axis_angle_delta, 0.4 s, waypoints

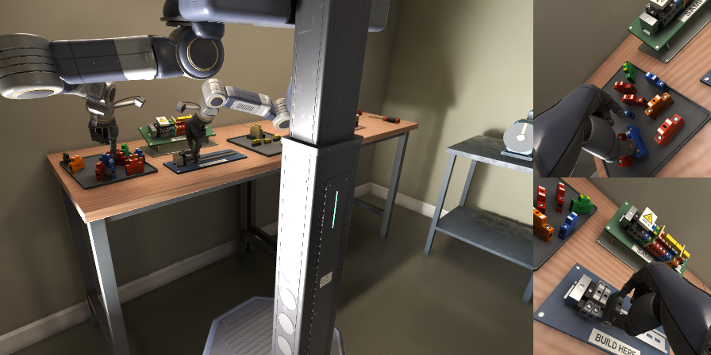R 416 49 883, 4 0 -100, 100 -1 4, 12, tips 15 28 124, 15 67 125, 6 43 74, -10 40 66, -22 39 59. L 468 306 903, 3 -1 -100, -98 21 -3, 23, tips 15 -20 125, 15 -73 126, 6 -44 74, -10 -40 66, -21 -39 59. Base. Camera -579 570 1235, 70 -60 -39, -65 -76 3

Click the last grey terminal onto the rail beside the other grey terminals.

right position: 0.0 0.4 1.5; gripper: 0.0; thumb: 0.2 2.2 -0.6; index: 0.4 -1.9 -0.7; middle: 0.0 0.0 -0.5; ring: 0.0 0.0 -0.5; little: 0.2 0.0 -0.4
left position: 0.0 0.0 0.0; gripper: 2.4; thumb: 0.0 0.0 0.0; index: 0.0 -0.1 0.0; middle: 0.0 0.0 0.0; ring: 0.0 0.0 0.0; little: 0.0 0.0 -0.1
